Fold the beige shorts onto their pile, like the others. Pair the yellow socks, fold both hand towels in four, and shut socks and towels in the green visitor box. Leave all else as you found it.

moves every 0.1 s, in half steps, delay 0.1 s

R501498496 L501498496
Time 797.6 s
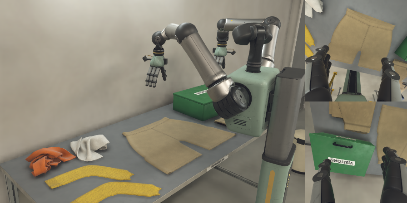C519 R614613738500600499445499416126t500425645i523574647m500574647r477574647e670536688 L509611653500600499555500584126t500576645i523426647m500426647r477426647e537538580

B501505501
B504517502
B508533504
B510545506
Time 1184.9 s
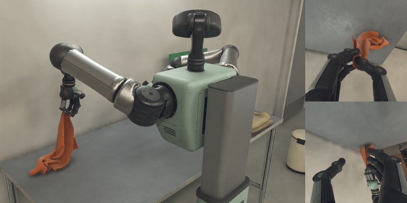C519 R479640635428567482523499403055t500463645i523536646m500536647r477536647e606574648 L400634594492599509442502419001t500505642i523499643m500486648r477497644e422548516

R497510489501504520500t500501500 L516434501504494504500e518462495
R497510486498508520500t500499500 L519434504506494503500e524456495
R497510486498508520500t500501500 L519434504506492503500r500504498e524460495
R499510483498508520500t500501500i500499500m500499500r500499500 L520434505506492503500e524466498
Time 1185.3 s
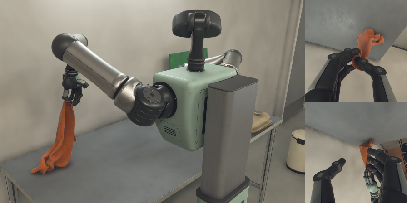C519 R477642632419556484520501402055t500463645i523536646m500536647r477536647e610579647 L403620595489599512446504416001t500505642i523499643m500486648r477497644e426539514

R499512483498510520500t500501500 L520434505507494504500e528460496
R499512480499510521500 L520434505507494504500i500501500e530460495
R499512477501508520500i500499500m500499500r500499500 L520432505507492504500
R501512479499508518500 L519436504506492503500
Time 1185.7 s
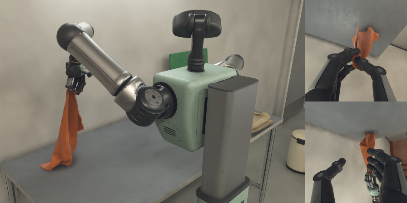C519 R477644629410542489514503401054t500464645i523535646m500535647r477535647e612585647 L408605597485598516450507414001t500504642i523499643m500486648r477497644e432531512

R501512479498508520500e499536499 L517438505506494503500e528468502
R501512479498508520500e497540500 L519440506507494504500e535462500
R501512479499508518500 L520442505506494505500m500516494e534468502
R501510479501508520500i500499500m500499500r500499500 L519444504504494504500
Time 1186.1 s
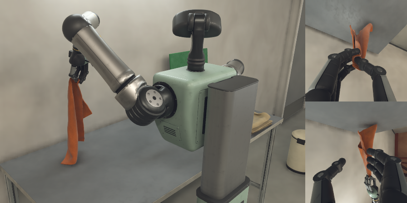C519 R476647625405530493508502400053t500464645i523535646m500535647r477535647e612593646 L411592599482596520454509411001t500504642i523500643m500486648r477497644e438524511

R501510479499508518500 L516446504506494503500
R501510479499508518500 L516454504506494503500e527478501
R499508480501508517500 L514458502506494503500e533474500
R501508482499506516500t500501500 L513460501506494503500e528480502
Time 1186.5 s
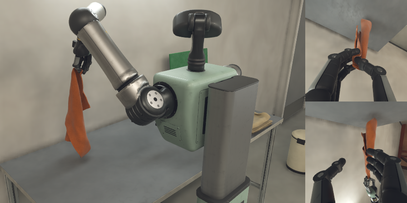C519 R476649621401516499501502400053t500464645i523534647m500534647r477534647e608600647 L415582601478595522458512410001t500504642i523500643m500486648r477497644e444519510

R501508484499506516500 L510464501506494503500
R501506487500506514500 L510472501504494504500
R500504489499506513500 L508478500504496504500
R501502490498506511500t500501500i500499500m500499500r500499500 L504484498503496503500
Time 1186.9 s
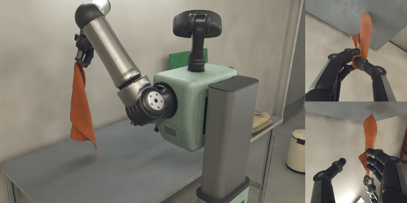C519 R477650619400506503497501400052t500464645i523534647m500534647r477534647e604607647 L417575602475594525462514409001t500504642i523500643m500486648r477498644e448516510

R501502493499504510500 L503490497504496501500
R501500496500502506500
hold
hold
